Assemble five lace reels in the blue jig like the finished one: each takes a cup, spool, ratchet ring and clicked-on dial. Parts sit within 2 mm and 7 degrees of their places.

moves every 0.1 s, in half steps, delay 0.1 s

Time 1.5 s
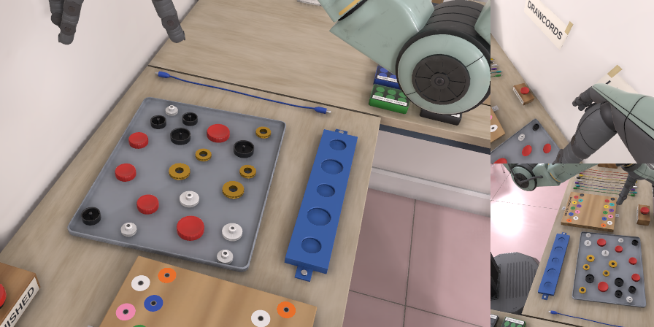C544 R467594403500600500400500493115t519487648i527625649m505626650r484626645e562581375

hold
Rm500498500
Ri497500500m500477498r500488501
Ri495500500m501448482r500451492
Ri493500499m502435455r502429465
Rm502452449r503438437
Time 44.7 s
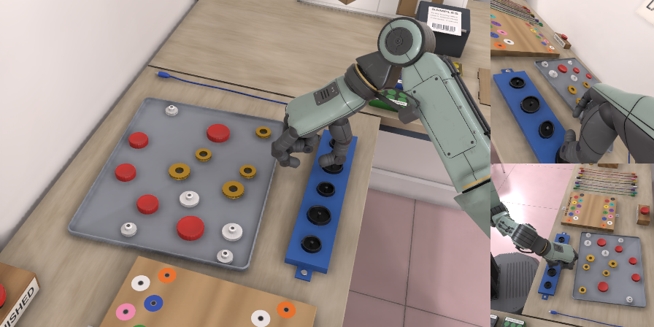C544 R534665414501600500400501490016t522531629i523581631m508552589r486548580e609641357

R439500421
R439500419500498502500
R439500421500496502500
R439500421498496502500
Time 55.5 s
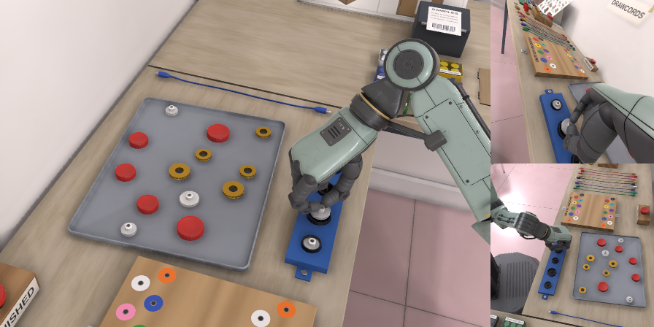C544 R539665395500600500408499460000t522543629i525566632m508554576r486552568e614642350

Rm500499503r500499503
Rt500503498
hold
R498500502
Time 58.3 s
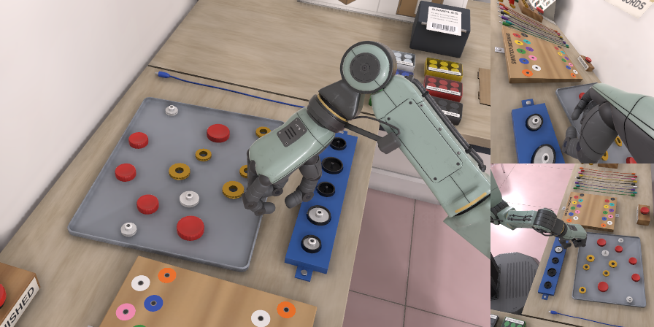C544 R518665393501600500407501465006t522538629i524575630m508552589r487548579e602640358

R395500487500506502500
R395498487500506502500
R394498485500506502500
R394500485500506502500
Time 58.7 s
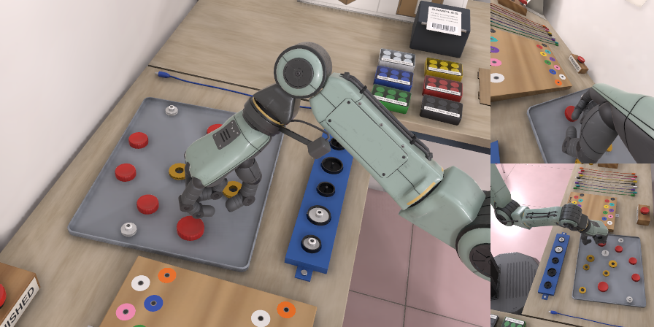C544 R494664390501600500405501469006t522538629i524575630m508552590r487548580e588636363

R396500485500506504500
R404504486500506504500
R417510489500506502500
R437514493500506502500
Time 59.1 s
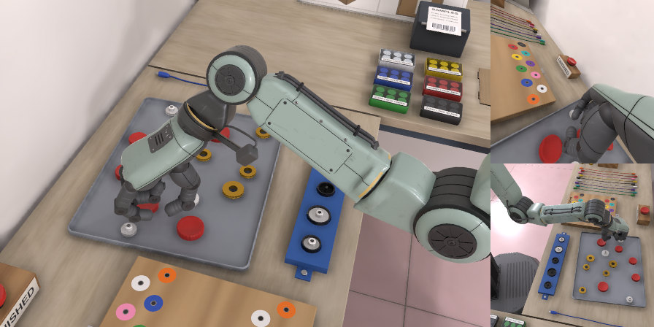C544 R472665386501600500404501473006t522538629i524575630m508552590r487548580e573630366

R461516495500506504500
R482514498
R494510501
hold
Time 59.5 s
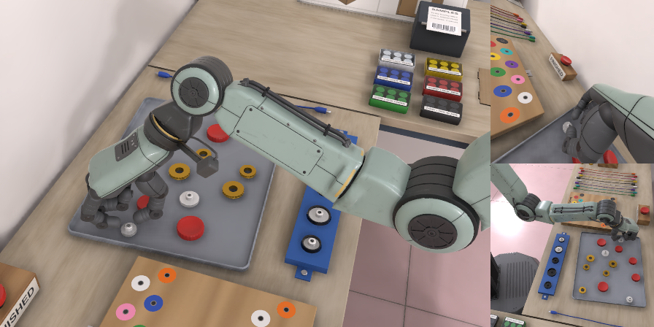C544 R464668385500600500403500476006t522538629i524575630m508552590r487548580e570629366

hold
hold
R500506500t500501500i500498500
R500512500t500505500i500495500
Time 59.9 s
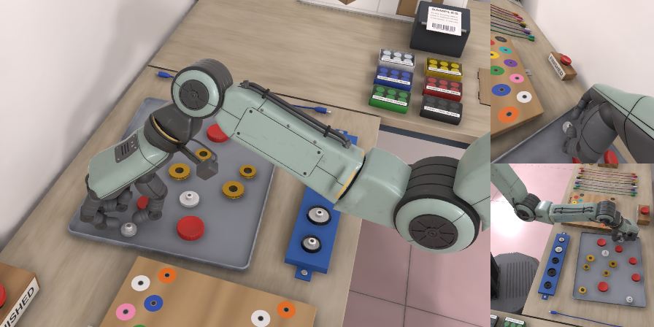C544 R464669386500600500403500476006t522538629i524575630m508552590r487548580e570629366

R500510500
R500506500i500495500
Rt500503500i500495500
Ri500495500
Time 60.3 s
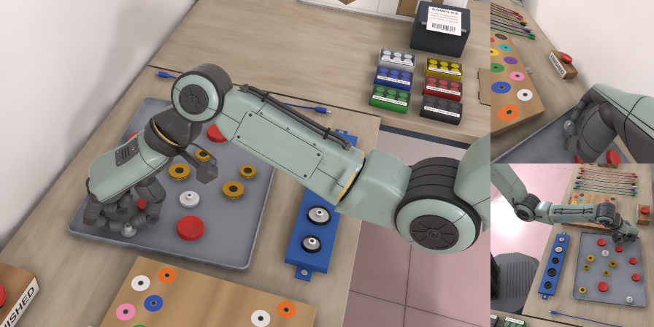C544 R464671386500600500403500476000t522543629i524569631m508552590r487548580e571629365

Rt500499499i500500499
Rt501501498i501498498m500500499r500500499
Rt501502498i501498498m500500496r500500497
Rt501504499i501496499r500500496
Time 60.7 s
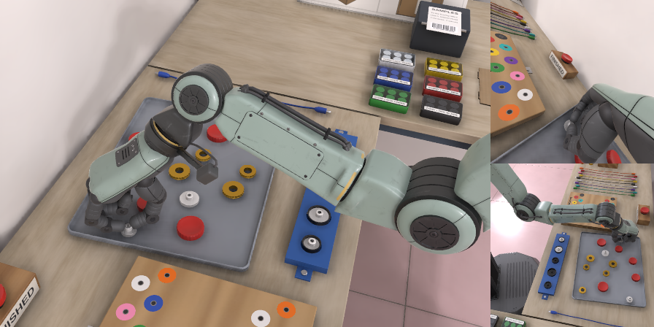C544 R464671386500600500403500476000t522543628i525568630m508552589r487549579e571629365

R500496500t500505499i500495499m500500496
R500492500t500503499i500497499m500500496r500500497
R502484500t500502499m500500496r500500497
R504476500m500500496r500501497
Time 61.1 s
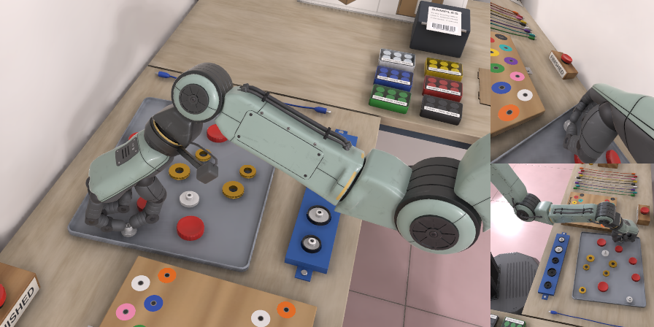C544 R464670386500600500403500476000t522543629i525567631m508553584r487549575e571629365

R514472505
R531472509r500501498
R554480517
R574488524500500498500
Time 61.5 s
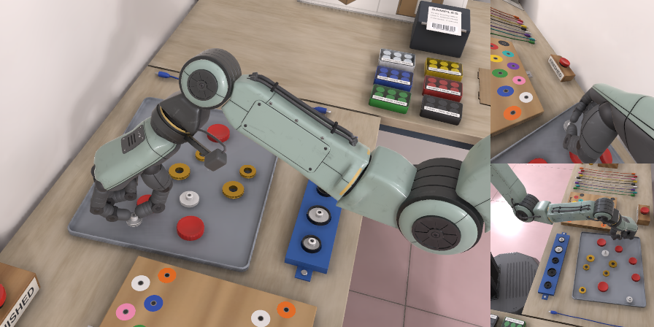C544 R469664387499600500403499476000t523543629i525567631m508553581r487550572e575631366

R589494529t500504498m500501499
R595498530i501496498m500501498r500501499
R597502530t500505498m500501497r500501498
R597502530t500505497i501495497m500500497r500501497
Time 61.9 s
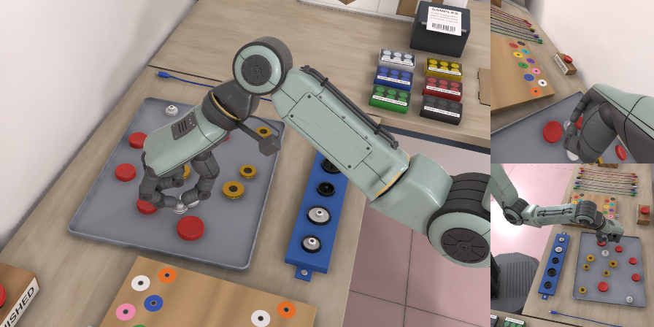C544 R489662393499600500403499476000t522543629i525567631m508553579r487550571e589637364

R597502530t500506497
R597502530m500500498r500501498
R597502532i501494497
R597502532
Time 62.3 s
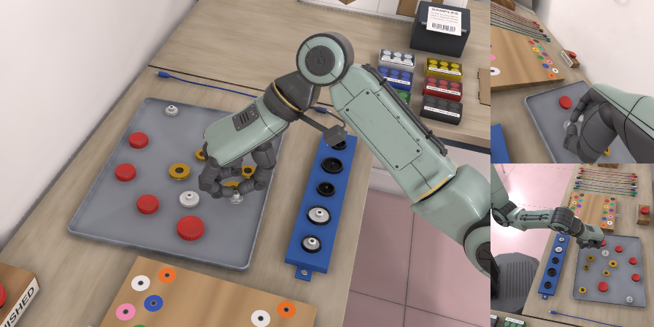C544 R511662400499600500403499476000t522543629i525567631m508554576r487551568e601640360

R597502530
R595502530
R589504529
R578506525
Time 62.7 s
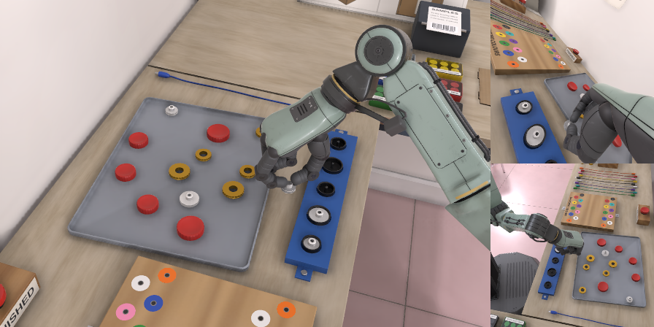C544 R532663406499600500403499476000t522543629i525567631m508554576r487552568e609641356

R558508519
R535510513
R519510506
R506506501t501505498i501496498
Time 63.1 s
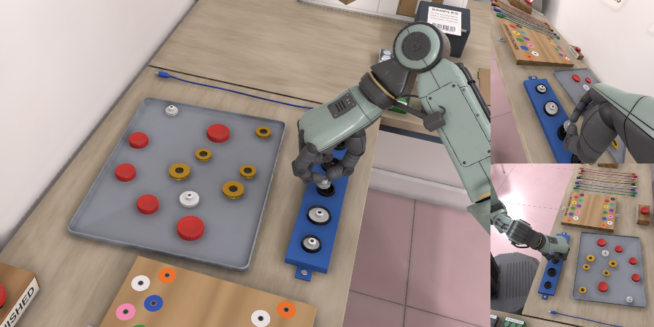C544 R543664410499600500403499476000t522543629i525567631m508554576r487552568e612642355

Rt500503499i500497499m500500501r500499501
Rm500500503r500499502
R500502500r500499503
Rm500499503
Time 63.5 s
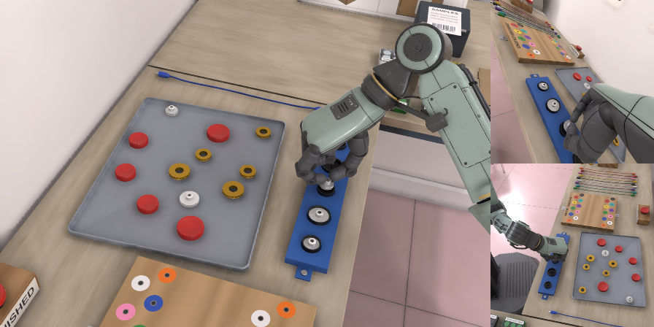C544 R544665410500600500403500476000t522543629i525567631m508554578r487551569e612642355

hold
R502502502
R502504502
R500508500
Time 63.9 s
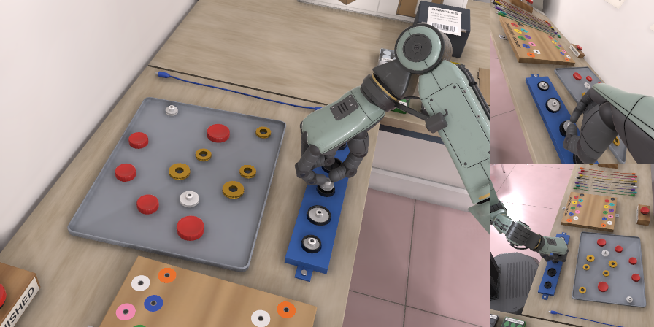C544 R544665410500600500403500476000t522543629i524567631m509553580r487551571e612642355

R500512500
R500512500
R500510500
R500506500
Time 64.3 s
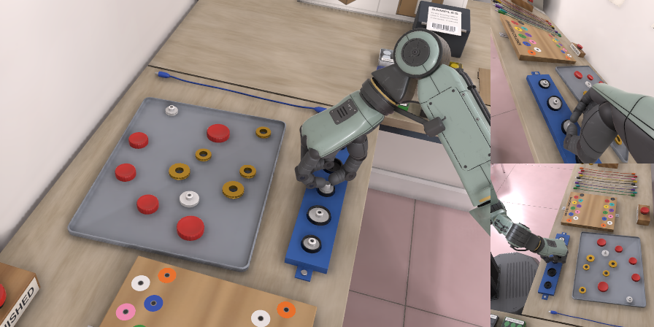C544 R544668410500600500403500476000t522543629i524567631m509553580r487551571e612642354

R500504500
hold
hold
hold
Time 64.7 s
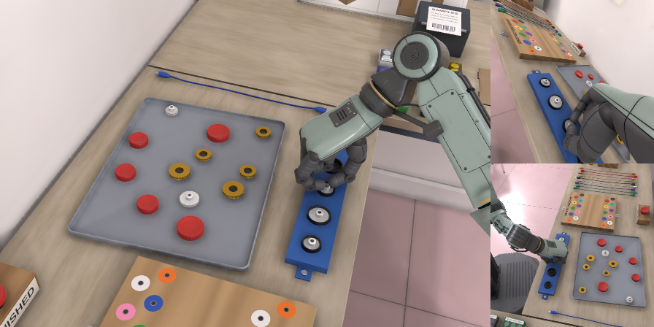C544 R544668410500600500403500476000t522543629i524567631m509553580r487551571e613642353

R500502500t500501499i500498499
Rt499500500i500499500
Rt500499500i500501500
R500498500t500499500
R500492500t501498500i500502500
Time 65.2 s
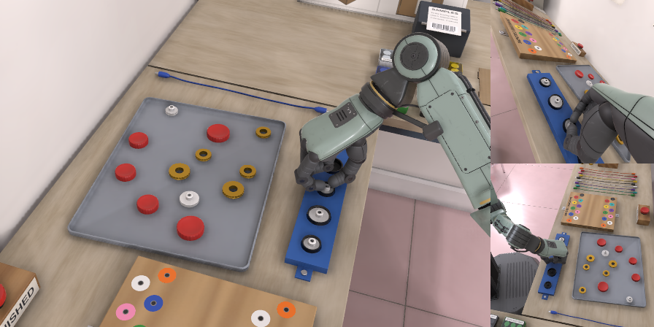C544 R544669410500600500403500476000t522542629i525568631m509553580r487551571e613642353

R496486500t500496500i499506500m500500504r500499504
R484484497500502500500t500496500i499506500m500500507r500499506
R469486495m499500507r500499506
R447490492500502500500t500499500m499500506r500499505
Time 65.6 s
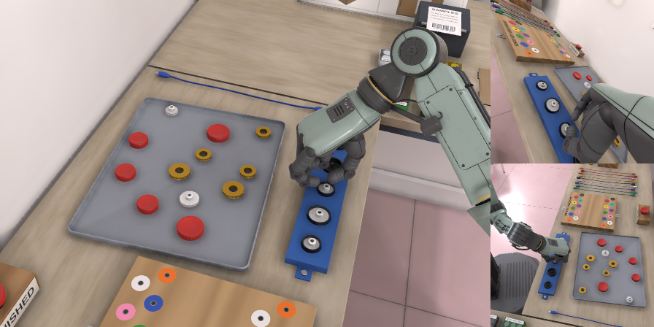C544 R540666410500600500403500477005t522538629i524574631m508552586r487549576e611642355

R427492490500504500500m500500503
R413496489500504500500m500500502r500499502
R405498488500504502500
R405500488r500500501
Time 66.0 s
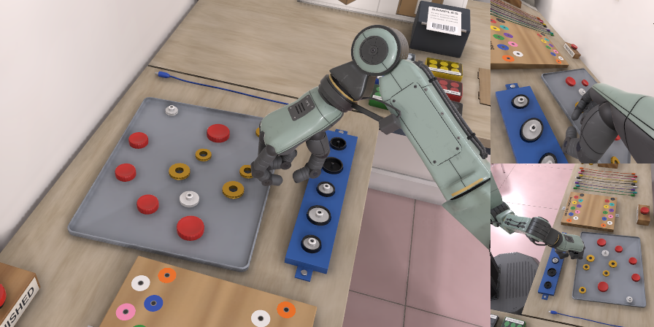C544 R522665408501600500402501479006t522538629i524574631m508552589r487548579e604640361

R405500488500504502500
R404500486
R404500486500504502500
R411504490
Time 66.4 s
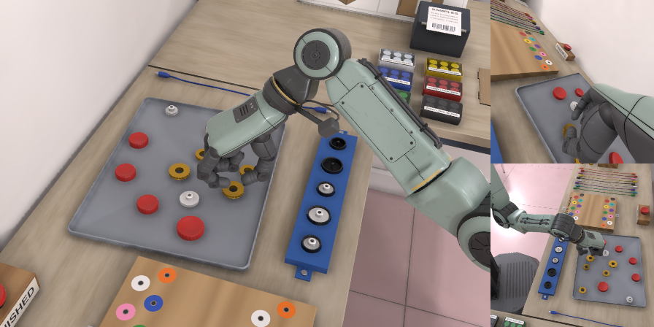C544 R501665405501600500402501482006t522538629i524574631m508552589r487549580e592637366

R423508491502504502500
R443514493
R463516495500502504500
R484514497
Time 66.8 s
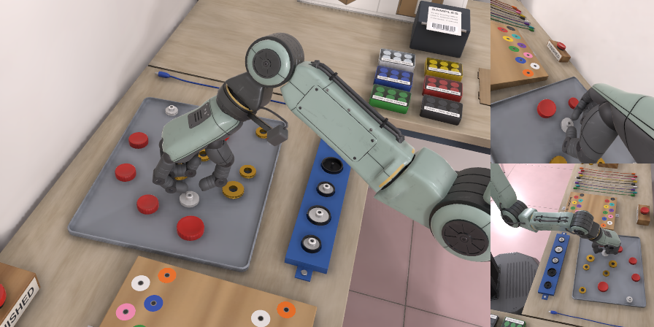C544 R487668403501600500401501484006t522538629i524574631m508552589r487549580e585635368

R496510500500502502500
hold
hold
hold
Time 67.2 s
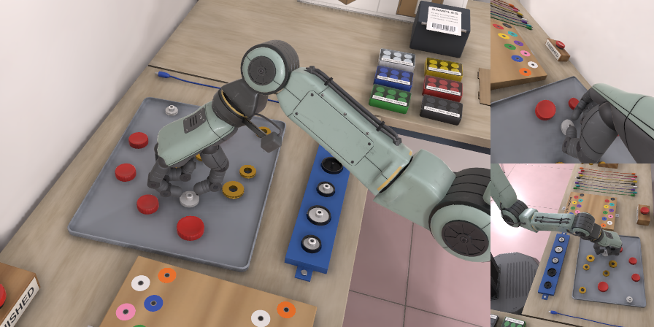C544 R487669403500600500401500485006t522538629i524574631m508552589r487549580e585635367

R500506500t500503500i500496500
R500510500t500505500i501494500
R500510500
R500506500t500504500i501494500
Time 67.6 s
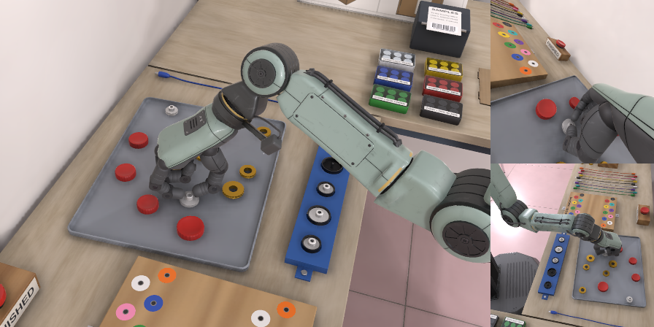C544 R487670403500600500401500485000t522542629i524569631m508552589r487549580e585635367

Rt500503500i500494500
Rt500498499i500499499
Rt501501498i501498498r500500499
Rt501503497i501497497m500500497r500500497
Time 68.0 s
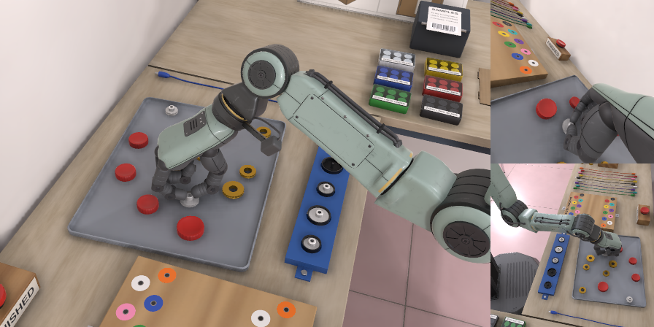C544 R487671403500600500401500485000t522542629i525567631m508552589r487549580e585635367

R500498500m500500496r500500496
R500494500t500505498i500495498
R500484500t501505498m500500496r500500497
R504474502t501506498m500500496r500500497
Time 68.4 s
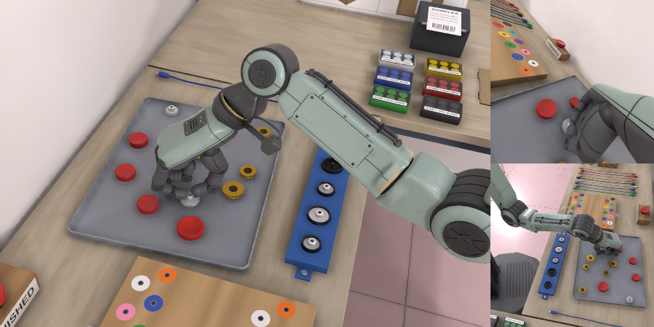C544 R487669403500600500401500485000t522542628i525566631m508552585r487549575e585635367

R516470505i501494497m500500496r500500497
R533472511m500500496r500501497
R558480521t501504498i501496498m500500496r500501497
R579488529r500501497
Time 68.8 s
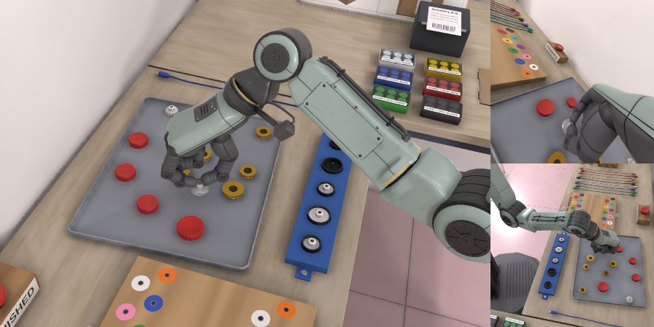C544 R494663406500600500401500485000t522542629i525566631m508552579r487549572e589636367

R593494532t501505498m500501498r500501497
R601498536t501506497i501495497m500501498
R604502537i501494497r500501498
R604502537r500501499
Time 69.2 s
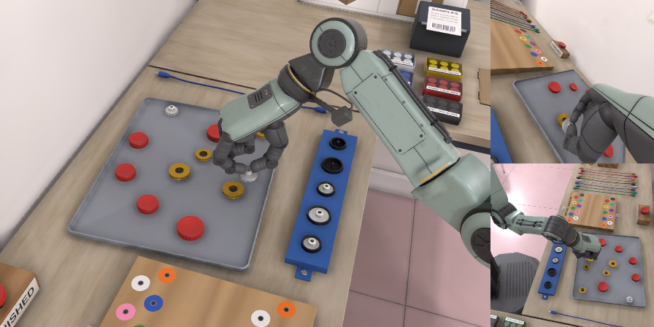C544 R516662413499600500401499485000t522542629i525566631m508553577r487551569e600639365

R604500537m500501499
R602502537t501507497r500501499
R595504536
R583506531
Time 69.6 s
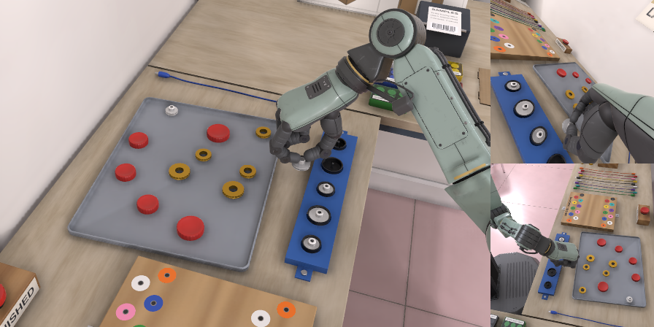C544 R538663422499600500401499485000t522542629i525566631m508554576r487552567e607640363

R560510521
R537510515
R519508508
R506504503
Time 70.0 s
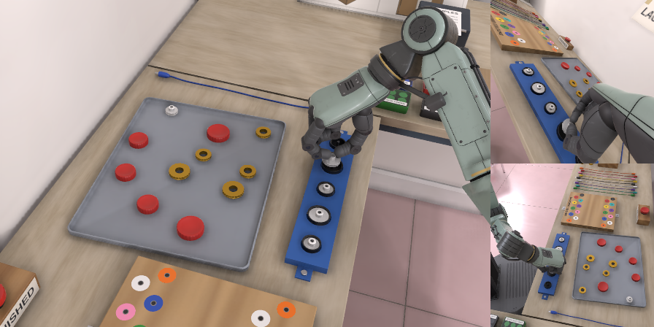C544 R548665425499600500401499485000t522542629i525566631m508554576r487552567e610641362

R502502500
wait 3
R500502500
R500506500
R500510500
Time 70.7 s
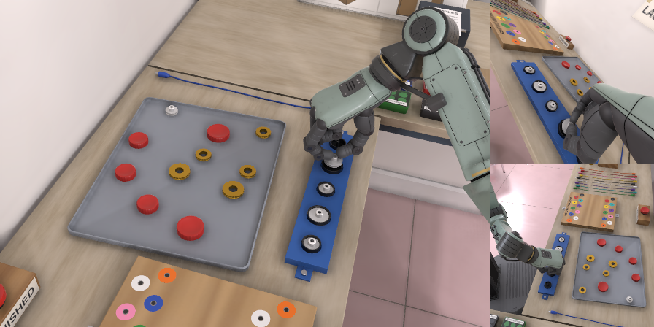C544 R548665425500600500401500485000t522542629i525566631m508554576r487552567e610641362

R500510500
R500510500
R500510500
R500508500
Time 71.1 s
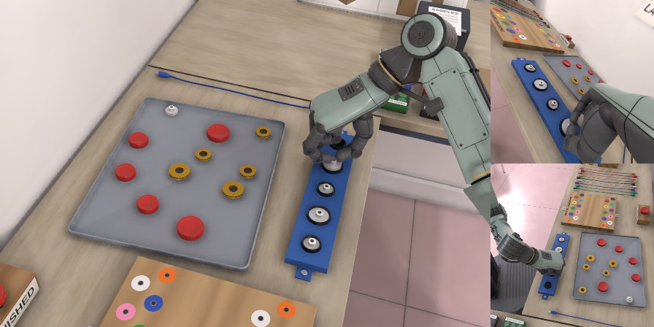C544 R548668425500600500401500485000t522542629i525566631m508554576r487552567e610641361

R500504500
R500502500
hold
hold
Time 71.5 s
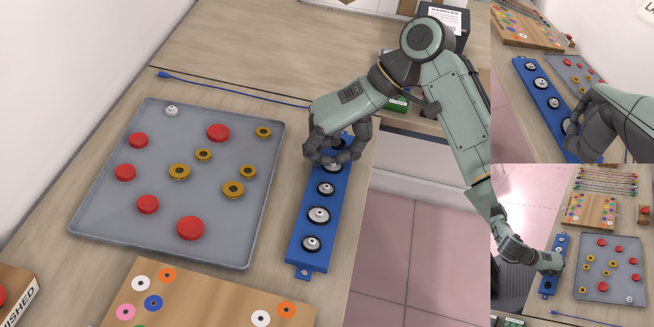C544 R548668425500600500401500485000t522542629i525566631m508554576r487552567e610641361

Rt500505498i501496498
R500502500t500502499i500498499
Rt500499500i500501500
R500498500
R500492500t500498500i500502500
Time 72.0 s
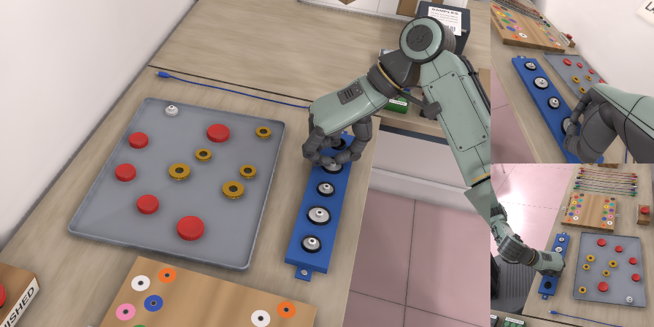C544 R548669425500600500401500485000t522542629i525566631m508554576r487552567e610641361

R496486502t500497500i499505500m500499504r500498504
R485484507t500495500i499507500m500498508r500497507
R471486513500502500500t500497500m500498509r500497509
R450490524t500499500m500499508r500499507
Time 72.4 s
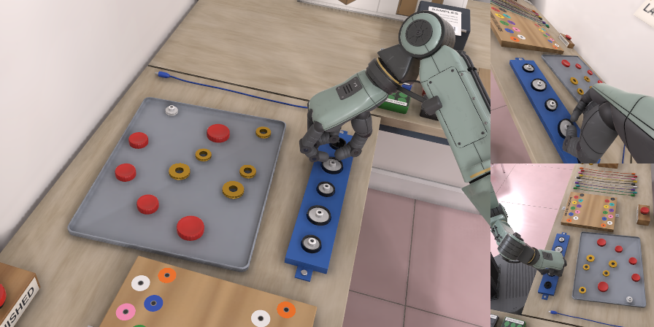C544 R546666426500600500401500485005t522538629i524572631m508553581r487549572e608640364

R429492534500502500500m500500506r500500505
R415496539500502500500r500500503
R411500542500504500500r500500502
R409498544m500500501
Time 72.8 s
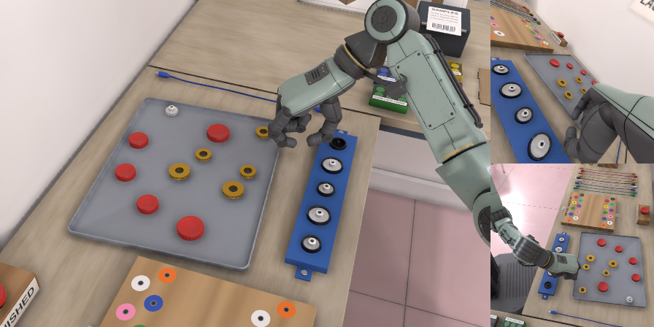C544 R530665434501600500401501487006t522538629i524574631m508552588r487549579e599636376

R409498544502502502500r500500501
R407498544502504502500
R407500544
R409500544
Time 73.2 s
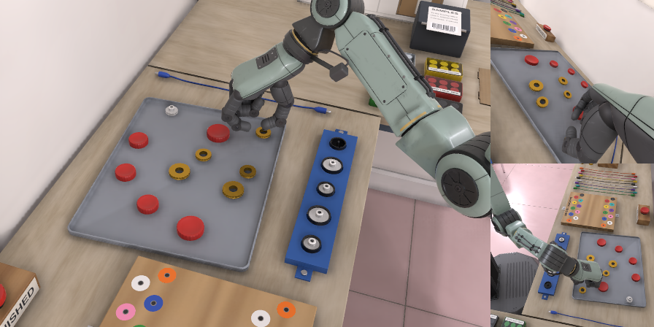C544 R509665444501600499401501489006t522538629i524574631m508552589r487549580e586628388

R409498542502504504500
R411498542
R417500541502502502500
R425502537502502502500
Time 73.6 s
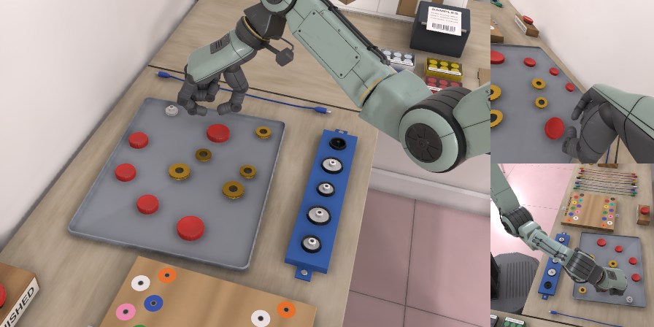C544 R489665453501600499400501491006t522538629i524574631m508552589r487549580e572616398

R433506534502504502500
R444510527
R460514520502502502500
R477516512
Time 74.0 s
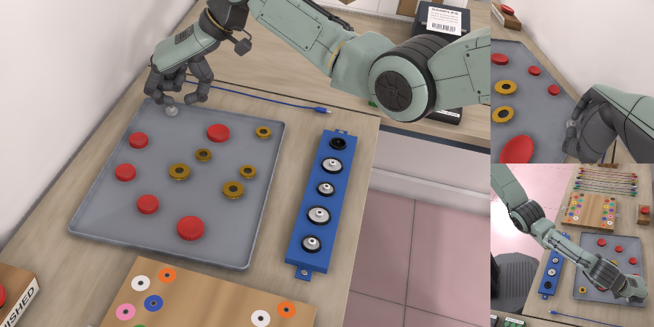C544 R475666460501600499400501492006t522538629i524574631m508552589r487549580e562603405

R491512507
R496508502500502502500
hold
hold
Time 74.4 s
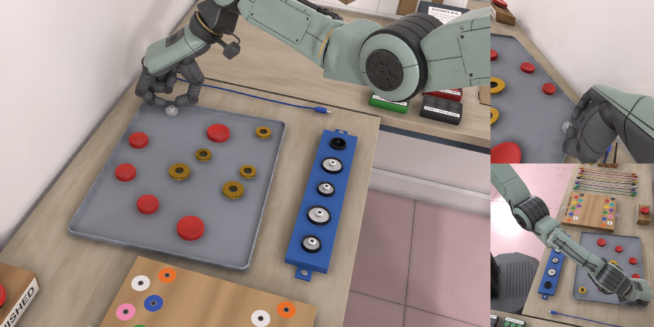C544 R473669461500600500400500493006t522538629i524574631m508552589r487549580e561601406

R502506500t500501500i500498500
R502510500t500505500i500495500
R500510500i500495500
Ri501494500
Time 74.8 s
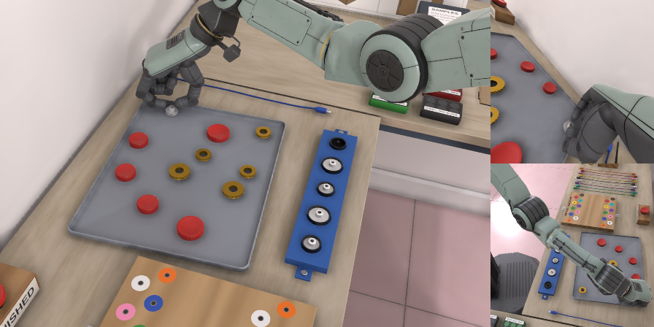C544 R473670461500600500400500493002t522540629i524571631m508552589r487549580e561601406

Rt500503500i501494500
R500500500t500503500i501494500
Rt500499499i500499499
Rt501502498i501498498m500500499r500500499
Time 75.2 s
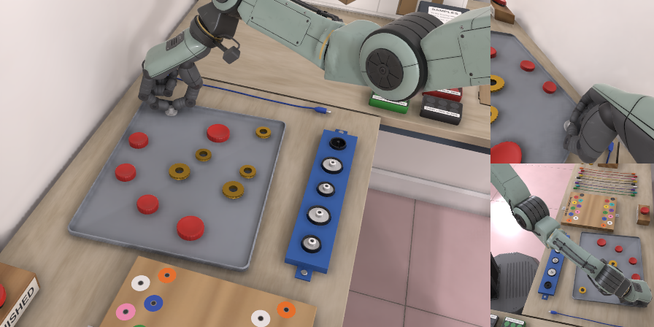C544 R473670461500600500400500493000t522543630i525567632m508552589r487549580e561600406

R502500500t501504497i501496497m500500496r500500496
R500494500t501506497i501495497
R500482498m500500496r500500496
R504472498t501507497i501494497m500500496r500500497
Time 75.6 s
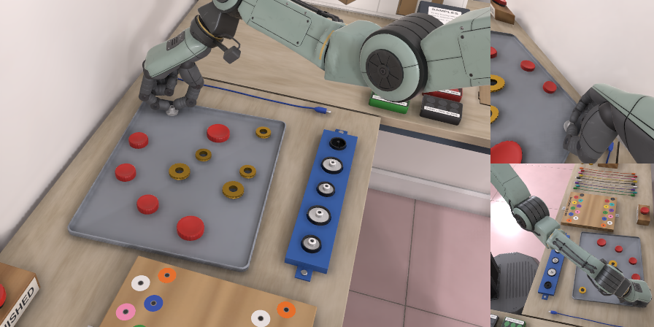C544 R473670461500600500400500493000t522542629i525567631m508552586r487549576e561601406

R516472497m500500496r500500497
R532474493m500500496r500500497
R551482486m500500496r500501497
R569488482
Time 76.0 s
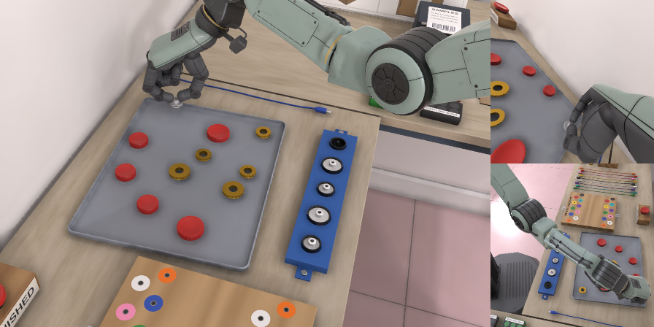C544 R478664460500600500400500493000t522542629i525567631m508552581r487549572e567609402

R583494479m500500497r500501497
R592498476
R598502474i500494497m500501498r500501497
R598502474
